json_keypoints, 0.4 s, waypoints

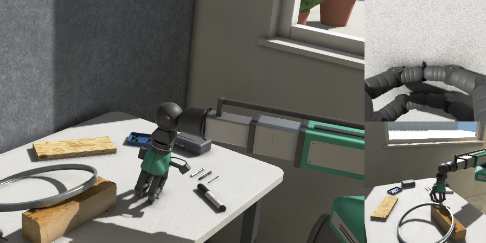R 385 631 752, 9 15 -98, -88 47 -1, 0, tips 18 -8 130, 18 6 130, -18 6 130, -18 -6 131. Camera -1051 852 1571, 91 -19 -38, -17 -98 8
{"arm": {"points": [374.1, 612.8, 869.8, 393.4, 626.1, 751.7, 375.7, 635.5, 751.5], "thumb": [18.4, -8.2, 130.2], "index": [18.4, 5.9, 130.3], "middle": [-18.4, 6.2, 130.4], "ring": [-18.4, -5.6, 130.5]}}

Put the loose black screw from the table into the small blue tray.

{"arm": {"points": [440.1, 558.6, 891.4, 479.9, 617.4, 794.1, 461.8, 625.9, 794.0], "thumb": [18.4, -5.4, 128.9], "index": [18.4, 1.5, 127.9], "middle": [-18.4, 1.3, 127.6], "ring": [-18.4, -0.7, 127.8]}}
